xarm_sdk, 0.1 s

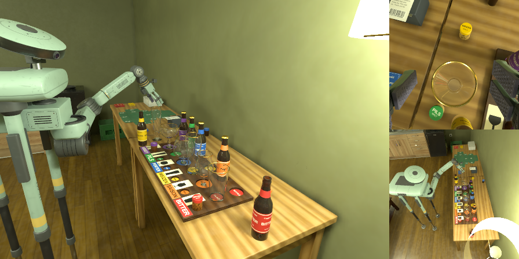R 655 546 275, 48 21 -85, 40 -92 0, 92. Base. Camera 446 -971 602, 29 90 -33, 95 -30 2
arm.set_servo_cartesian([654.5, 545.8, 275.4, -179.9, -31.8, 23.4])
arm.set_gripper_position(652)
base.move(0.0, 0.0, 0.0)

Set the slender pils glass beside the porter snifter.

arm.set_servo_cartesian([655.8, 546.6, 249.3, -179.9, -31.8, 23.4])
arm.set_gripper_position(624)
base.move(0.2, 0.0, 0.0)
